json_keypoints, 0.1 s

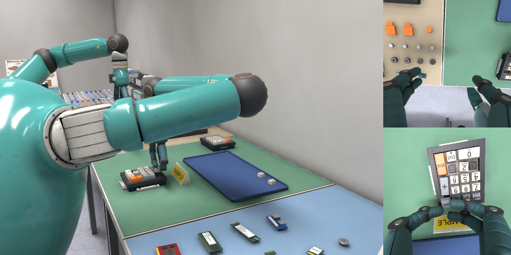R 372 -111 47, -1 0 -100, 50 87 -1, 7, tips 0 -15 130, 12 12 131, -12 7 129. L 473 186 172, 1 0 -100, -41 -91 0, 97, tips 0 58 145, 12 -57 146, -12 -57 147. Base. Camera -238 -799 417, 71 65 -26, 67 -74 -3
{"right": {"points": [373.3, -110.7, 167.1, 365.5, -122.7, 47.2, 379.0, -99.3, 47.0], "thumb": [0.0, -14.7, 129.5], "index": [11.5, 11.7, 131.3], "middle": [-11.5, 7.2, 129.3]}, "left": {"points": [472.4, 186.0, 291.6, 448.9, 132.1, 171.6, 497.2, 239.2, 171.5], "thumb": [0.0, 57.6, 145.2], "index": [11.5, -57.4, 146.3], "middle": [-11.5, -56.6, 146.8]}, "base": [0.0, 0.0, 0.000]}

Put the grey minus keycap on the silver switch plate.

{"right": {"points": [373.8, -110.4, 166.0, 367.8, -119.5, 46.1, 377.8, -102.2, 46.0], "thumb": [0.0, -11.3, 127.6], "index": [11.5, 7.4, 128.7], "middle": [-11.5, 7.1, 129.4]}, "left": {"points": [472.5, 186.2, 291.4, 449.0, 132.1, 171.5, 497.3, 239.5, 171.4], "thumb": [0.0, 58.4, 146.0], "index": [11.5, -57.4, 146.2], "middle": [-11.5, -57.4, 147.0]}, "base": [0.1, 0.0, 0.000]}
